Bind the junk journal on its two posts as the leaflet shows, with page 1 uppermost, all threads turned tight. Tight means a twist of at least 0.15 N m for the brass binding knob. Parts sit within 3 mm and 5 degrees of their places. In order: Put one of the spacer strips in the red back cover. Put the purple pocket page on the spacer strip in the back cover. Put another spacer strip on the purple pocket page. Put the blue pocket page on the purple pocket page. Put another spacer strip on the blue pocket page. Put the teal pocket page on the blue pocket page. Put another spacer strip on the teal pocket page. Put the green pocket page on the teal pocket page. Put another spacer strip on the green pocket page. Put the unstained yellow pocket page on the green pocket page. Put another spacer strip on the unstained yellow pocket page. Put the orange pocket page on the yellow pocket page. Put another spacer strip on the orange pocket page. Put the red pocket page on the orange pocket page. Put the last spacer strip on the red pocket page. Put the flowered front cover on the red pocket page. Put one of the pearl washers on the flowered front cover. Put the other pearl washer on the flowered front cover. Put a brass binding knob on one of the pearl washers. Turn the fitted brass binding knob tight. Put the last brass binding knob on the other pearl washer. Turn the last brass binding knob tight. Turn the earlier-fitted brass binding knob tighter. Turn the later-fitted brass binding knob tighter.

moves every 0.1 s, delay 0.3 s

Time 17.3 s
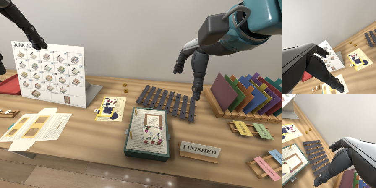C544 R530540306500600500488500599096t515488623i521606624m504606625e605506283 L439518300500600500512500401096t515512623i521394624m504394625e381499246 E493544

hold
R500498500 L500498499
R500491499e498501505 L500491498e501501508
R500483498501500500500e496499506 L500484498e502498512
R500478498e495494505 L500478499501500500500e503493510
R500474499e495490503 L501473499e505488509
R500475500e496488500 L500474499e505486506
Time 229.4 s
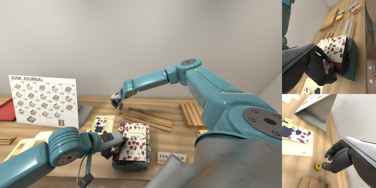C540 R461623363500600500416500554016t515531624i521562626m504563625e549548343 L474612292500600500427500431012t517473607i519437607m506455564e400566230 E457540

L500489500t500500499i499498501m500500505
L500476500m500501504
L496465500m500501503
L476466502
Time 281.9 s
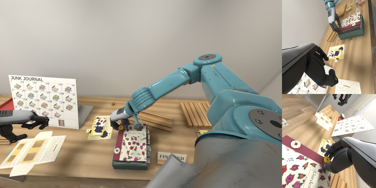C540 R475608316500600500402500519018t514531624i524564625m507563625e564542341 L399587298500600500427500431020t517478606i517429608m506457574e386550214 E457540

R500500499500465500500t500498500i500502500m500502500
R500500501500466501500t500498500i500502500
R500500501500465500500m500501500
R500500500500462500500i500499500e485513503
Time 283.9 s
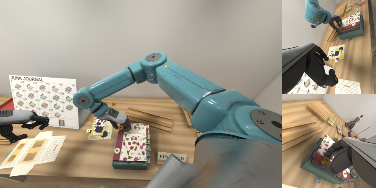C540 R475608316500600500599500488026t515526624i524567625m507567625e512540337 L399587298500600500427500432020t517478606i517429608m506457574e386550214 E457540

hold
R500500500500502500500t500503500i500497500m500498500
R500500500500508500500t500505500i500496500m500496500
R500501500500526500500i500496500
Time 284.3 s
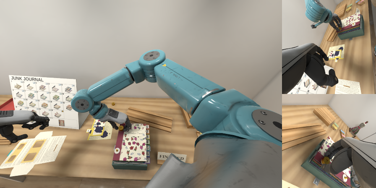C540 R475608316500600500600500495026t515526624i524568625m507567625e511538336 L399587298500600500427500432020t517478606i517429608m506457574e386550214 E457540

R500501501500545500500t501502499i500501500m500501500e518504508
R501500501500554500500t501506498i499499499m500500499
R501500501500555500500t502511497i499497499m500497499
R501500500500555500500t502511497i499496499m500496499e537502511
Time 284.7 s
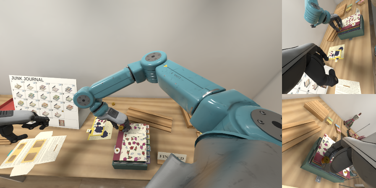C540 R474608316500600500595500470020t514528624i524564625m506564625e512539337 L399587298500600500427500432020t517478606i517429608m506457574e386550215 E457540

R501500500500556500500t503511497i500495499m500496499
R501500500500556500500t503512497e547499508
R501500500499556500500
R502500499499556500500e551497502
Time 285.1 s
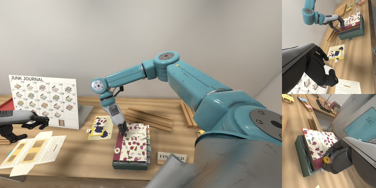C540 R474608316500600501543501410018t514530624i523564625m507563624e525541341 L399587298500600500427500432020t517478606i517429608m506457574e386550214 E457540

R502500499500555500500i499495499
R501500499500552501500e543491497
R501500499500549501500e532485495
R501500499499543501500
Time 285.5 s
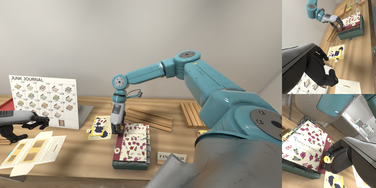C540 R474609317501600501463501407018t513531624i524564625m507563624e545540344 L399587298500600500427500432020t517478606i517429608m506457574e386551214 E457540

R501500498499537501500
R501500497499534500500e515503497
R500500497500534500500e515516498
R500500498500535500500t505510497m499496498
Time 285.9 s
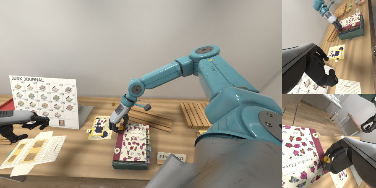C540 R474609317500600500413500451017t513531624i524564625m507563624e559536342 L399588298500600500427500432020t517478606i517429608m506457574e386551215 E457540

R500500498500535500500
R499499499500530501500
R499499499500517501500
hold
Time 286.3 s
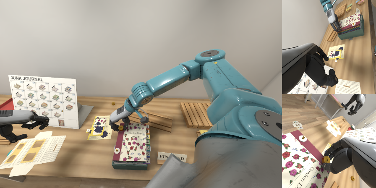C540 R475608316501600500400501499017t513531623i524564625m506563624e564539341 L400587298500600500427500431020t517478606i517429608m506457574e386550214 E457540

hold
R499499498501493500500t503509498m500498500
R500500498501485500500t501504499i499498499m500499500
R500500498500474500500t500499500i500501500m500501500
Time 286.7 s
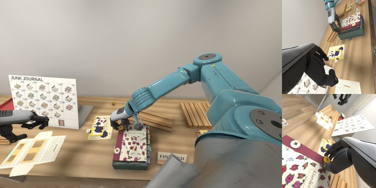C540 R475608317500600499402500521017t514531623i524564625m506562624e563542341 L399587298500600500427500431020t517478606i517429608m506457574e386550214 E457540

R501500498499465499500t500499500i500501500
R500500499500463500500t500498500i500501500m500502500e493483502
R500500500500465501500i500501500
R499500501500465500500m500500499e488505503
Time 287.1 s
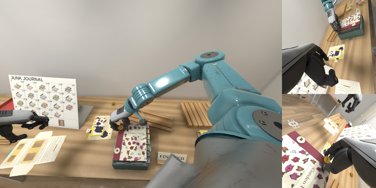C540 R475608316501600500400500493020t514530624i524565625m506564624e565540341 L400587298500600500427500431020t517478606i517429608m506457574e386550214 E457540

R499499500500462500500
R500500499500457500500
R500500499500451500500t500499500i500501500
R500500499500447500500m500500501
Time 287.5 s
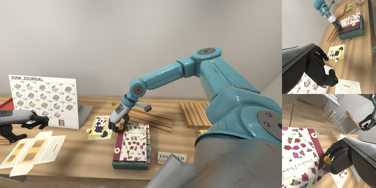C540 R475608317501600500417501444022t514528624i524566625m506565624e561537342 L399587298500600500427500431020t517478606i517429608m506457574e386550214 E457540

R500499500500445500500
R500500500500444500500e450503498
R500500500500444500500
R500500500500453500500
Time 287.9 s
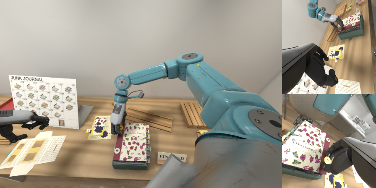C540 R475608316500600500476500403024t514528624i524567625m506565624e548542344 L399587298500600500427500431020t517478606i517429608m506457574e386550214 E457540

R500500500501474500500
Rt500501500
hold
hold
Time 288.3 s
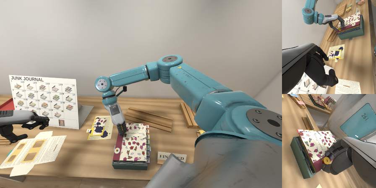C540 R475608316500600499546499411025t514527624i524567625m506565625e529544342 L399587298500600500427500432020t517478606i517429608m506457574e386550214 E457540

R499501500500502499500t501499501i500496500m501497501
R499501500500508500500t501502500i500499500m501500500e504497501
R500500500500526500500t501507499i500497499m500498499
R501500500501544500500t501513497i499495499m500496498
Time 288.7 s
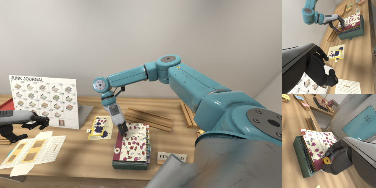C540 R474608316500600500548500412024t514527624i524567625m506565625e527544342 L399587298500600500427500432020t517478606i517429608m506457574e386550214 E457540

R501500500500553500500t502513497i499494499m500495499e547498505
R501500499499556500500
R501500499500556500500t503512497m500495499
R501500500500554500500i499495499e544493496
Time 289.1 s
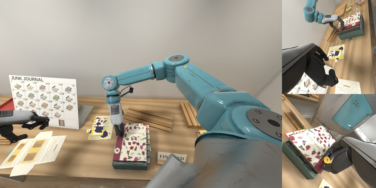C540 R474609316500600501504501400018t514530624i524563625m506563624e535544343 L399587298500600500427500432020t517478606i517429608m506457574e386550214 E457540

R500500499500548501500
R500500499500542501500
R500500499499539501500
R501500499499537501500
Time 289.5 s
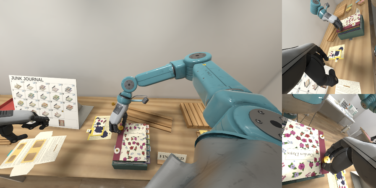C540 R474609317501600501431501427017t513530624i523563625m506563625e554541343 L399587298500600500427500432020t517478606i517429608m506457574e386551214 E457540

R501500498500537500500e512510497
R500501499500539499500
R500500499500535500500
R500500499501520501500
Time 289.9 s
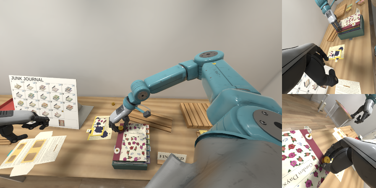C540 R474609316500600500403500476017t513530624i523563625m506563625e564539341 L399587298500600500427500432020t517478606i517429608m506457574e386550214 E457540

Rt505512497m499494497
hold
hold
R499500500500494500500t503507498i500497499m500497499
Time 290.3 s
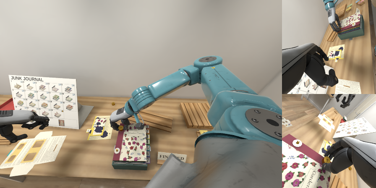C540 R474608316500600500401500515017t513530624i523563625m506563625e565544341 L399587298500600500427500432020t517478606i517429608m506457574e386550214 E457540

R500500499500486500500t500501500i500499500m500499500
R500500499500475499500t500499500i500501500m500501500
R500500499500467499500t499499500i500502500m500502500
R500500500500464500500t499498500i500502500m501502500
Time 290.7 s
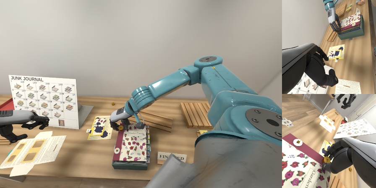C540 R474608316500600500400500509018t514530624i524563625m506562625e565544341 L399587298500600500427500432020t517478606i517429608m506457574e386550214 E457540

R500500501500463501500i500502500m501502500
R499500501500459500500t500499500e484508504
R499500500500455500500i500502500
R500500499499451500500t501499500m500501500
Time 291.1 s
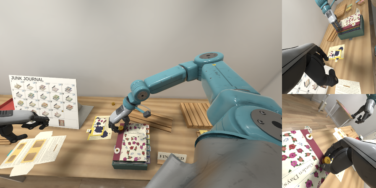C540 R475608316501600500407501463022t513528624i524565625m506565625e564541341 L399587298500600500427500431020t517478606i517429608m506457574e386550214 E457540

R500500499500447500500m500501500
R500500499500445500500t501499500
R500500500500444500500t501499500
R500500500500444500500e450500496
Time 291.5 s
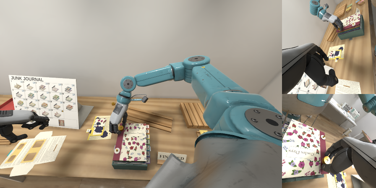C540 R474608316500600500451500413025t514527624i524567625m506567625e554544343 L399587298500600500427500431020t517478606i517429608m506457574e386550214 E457540

R500500500501444500500t501500500e452494494
R500500500501457500500
R500500501501479499500e482495496
R500500501
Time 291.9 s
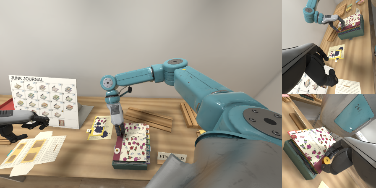C540 R474608316500600499531499405026t515526624i524567625m506567625e534547343 L399587298500600500427500432020t517478606i517429608m506457574e386550214 E457540

hold
R500501500500500500500
R500500500
hold
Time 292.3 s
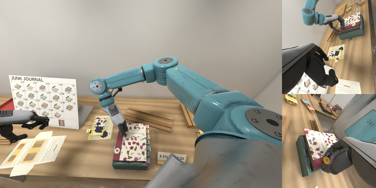C540 R474608316500600500557500418026t515526624i524567625m506567625e524545341 L399587298500600500427500432020t517478606i517429608m506457574e386550214 E457540

R501500500500501500500t500505500i500495500m500496500
R500500500500503500500
R500500500500516500500t501500500i500499500m500499500
R500501499500536500500t500503499i500500499
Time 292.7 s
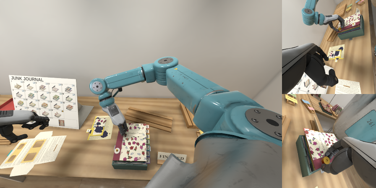C540 R474608316500600500557500418026t515526624i524567625m506567625e524545341 L399587298500600500427500432020t517478606i517429608m506457574e386550214 E457540

R501501500500550500500t501507498i500498499m500499499e543499507
R501500500500555500500
R501499500500556500500t502508498m500498499
R500499499500556501500t502508498i499497499m500498499e550493499
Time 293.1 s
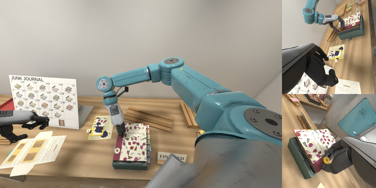C540 R474609316500600500525500403022t514528624i524564625m506565625e530546342 L399587298500600500427500432020t517478606i517429608m506457574e386550214 E457540

R500499499500553501500t503509498m500497499
R500499499500549501500t503510498i499496499
R500499500500545501500
R500499499499542500500t503511498i499495499m499495499
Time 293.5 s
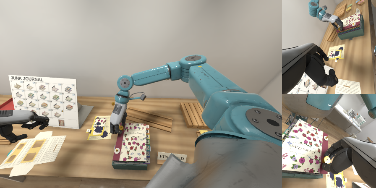C540 R474608316501600501446501416018t513530624i524563625m507564624e551544343 L400587298500600500427500431020t517478606i517429608m506457574e386550214 E457540

R499500499499540500500t503507498i499496499m499496499e515505496
R499500499499540500500e511516496
R500499500500538501500t505510498i499496499
R499499500500524501500t505511497i499495499m500495498
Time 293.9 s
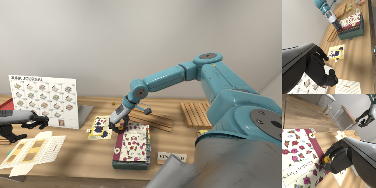C540 R475608316501600500406501466018t512530624i524563625m506564625e563541341 L400586298500600500427500432020t517478606i517429608m506457574e386550214 E457540

Rt505512497
hold
hold
Rt504508498i500496499m500496499
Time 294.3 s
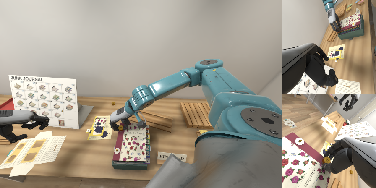C540 R474608316500600500400500507018t512530624i523562625m506563625e566547340 L399587298500600500427500432020t517478606i517429608m506457574e386550214 E457540

Rt501502500i500499500m500499500
Rt500499500i500501500m500501500
Rt500499500i499502500m500501500
Rt501499500i500502500m500502500
Rt501498500i500503500m500503500
Rt501494500i500507500m500507500
Rt502494500i500507500
Rt502496500
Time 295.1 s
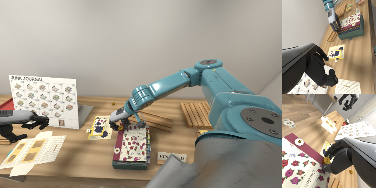C540 R474608316500600500400500507022t512528624i523564625m506565625e566547340 L399587298500600500427500432020t517478606i517429608m506457574e386550214 E457540

Rt502498500
Ri500501500
hold
Rt501500500
hold
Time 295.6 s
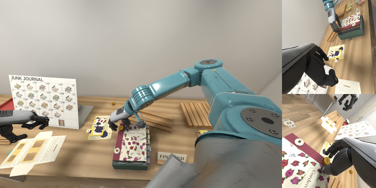C540 R474608316500600500400500508036t514521624i524572625m506572625e566547340 L399587298500600500427500432020t517478606i517429608m506457574e386550214 E457540

hold
R500495500
R500489501
R499478503500501500500
R495473509
R484484526500504500500
R474500542500506500500
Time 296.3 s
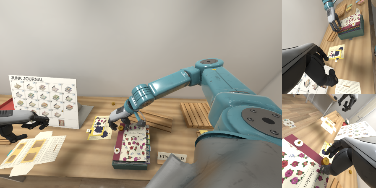C540 R474606316500600500400500508036t515521624i524572625m506572625e566546340 L399587298500600500427500432020t517478606i517429608m506457574e386550214 E457540

R469510551500507500500
R469513553501508500500e473504505
R470514553501509500500e471504504
R472516554500510500500e471506503
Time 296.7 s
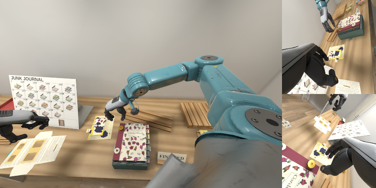C540 R468600327500600499401500513036t515521624i524572625m506572625e562543341 L399587298500600500427500431020t517478606i517429608m506457574e386550214 E457540

R474518555500511500500e469508502
R476520555501512501500e467509501
R480522556501513501500
R484524554501514500500
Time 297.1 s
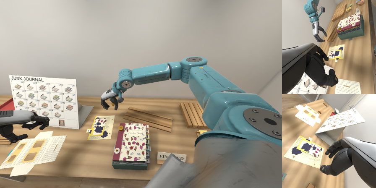C540 R455606350501600499403501525036t515521624i524572625m506572625e550546343 L399587298500600500427500432020t517478606i517429608m506457574e386551215 E457540

R491526546501513500500
R497527536502512500500
R500524522502508500500
R501519509
